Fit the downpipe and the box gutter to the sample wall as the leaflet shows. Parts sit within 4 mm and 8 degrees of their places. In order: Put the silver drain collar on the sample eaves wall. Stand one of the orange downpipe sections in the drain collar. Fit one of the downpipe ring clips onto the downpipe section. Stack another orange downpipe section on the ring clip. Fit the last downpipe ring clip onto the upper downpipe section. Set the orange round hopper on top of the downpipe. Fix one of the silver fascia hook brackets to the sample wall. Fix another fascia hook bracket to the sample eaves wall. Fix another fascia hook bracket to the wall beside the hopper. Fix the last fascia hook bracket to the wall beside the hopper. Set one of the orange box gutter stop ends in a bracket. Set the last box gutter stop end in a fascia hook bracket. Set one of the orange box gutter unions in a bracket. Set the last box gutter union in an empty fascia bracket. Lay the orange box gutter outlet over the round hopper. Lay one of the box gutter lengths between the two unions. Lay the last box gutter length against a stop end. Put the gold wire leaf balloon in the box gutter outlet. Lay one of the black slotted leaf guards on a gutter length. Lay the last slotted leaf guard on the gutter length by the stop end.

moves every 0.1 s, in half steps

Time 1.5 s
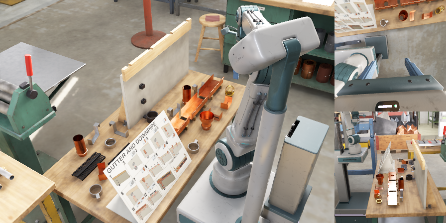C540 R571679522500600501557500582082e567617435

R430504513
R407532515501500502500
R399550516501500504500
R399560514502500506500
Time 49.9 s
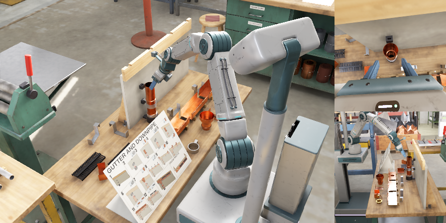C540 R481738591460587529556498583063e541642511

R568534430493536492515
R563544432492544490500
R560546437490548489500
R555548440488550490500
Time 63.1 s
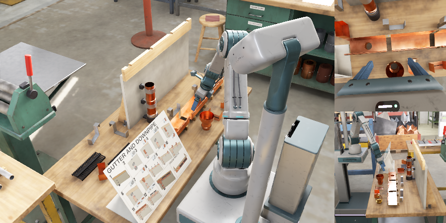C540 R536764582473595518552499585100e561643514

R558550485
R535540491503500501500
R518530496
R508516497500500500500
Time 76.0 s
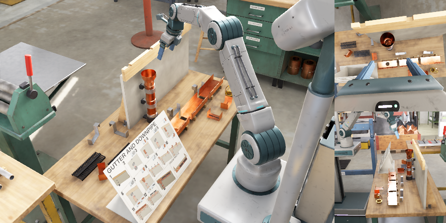C540 R494690587471594520555499584091e547623496

B500500455
R503500501 B500500446
R501500502 B500500437
R504498501 B500500430
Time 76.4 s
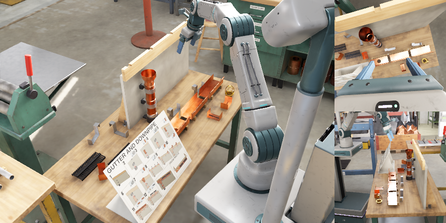C540 R518690599474594524566499575091e557623501

B500500423
B500500418
B500500415
B499500413
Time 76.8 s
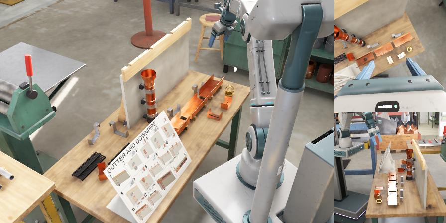C540 R564690610481594529583499556091e575623506

R502500499 B500500413
B500500413
B500500416
B500500421
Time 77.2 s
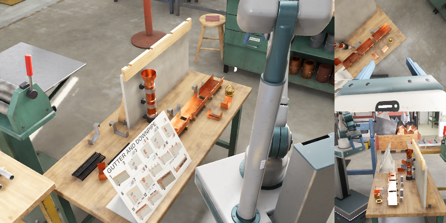C540 R603690610487594533592499538091e594623506

B500500427
R498498501 B500500435
B500500443
B500500453
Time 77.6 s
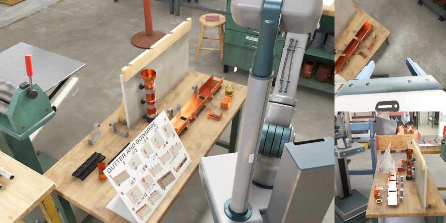C540 R640690603494594535598499518091e609623503

R498500501 B500500463
R496500501 B500500475
B500500487
R494500502 B502500496
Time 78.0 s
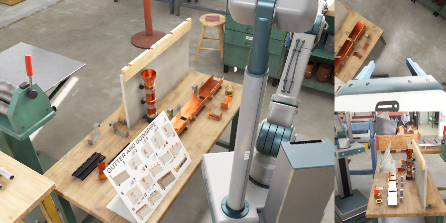C540 R651690600496594535599499512091e615623501

B509500500
B520500501
R501502502 B532500500
B543500500
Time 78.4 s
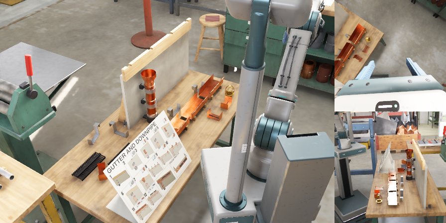C540 R650690608497594535599499512091e614623508

B552500500
B559500500
B565500500
B570500500
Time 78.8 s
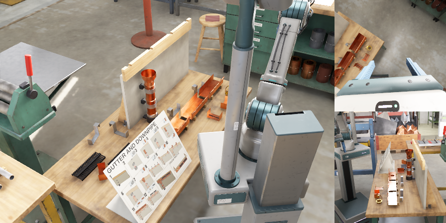C540 R648690632497594535599499512091e612623530

B573500500
B573500500
B572500500
B570500500
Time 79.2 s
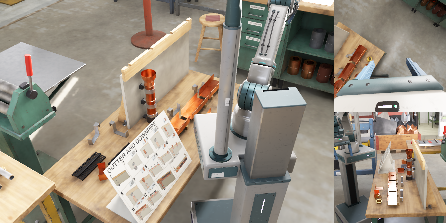C540 R646690661497594535599499512091e610623559

B566500499
B559500499
B551500500
B542500500
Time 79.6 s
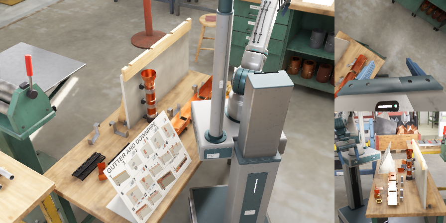C540 R644690682497594535599499512091e608623584

B532500500
B521500500
hold
B502500504
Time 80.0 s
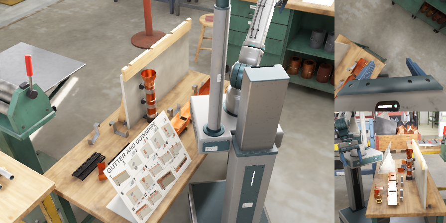C540 R643690692497594535599499512091e607623593

B499500513
B500500525
R495502504 B500500537
B500500547
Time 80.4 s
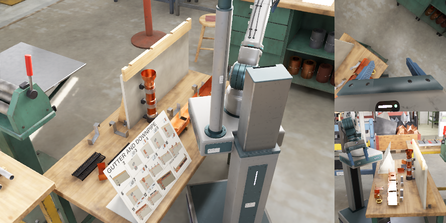C540 R631690696494594535598499519091e603623595

B500500556
B500500564
R498500501 B500500571
B500500578
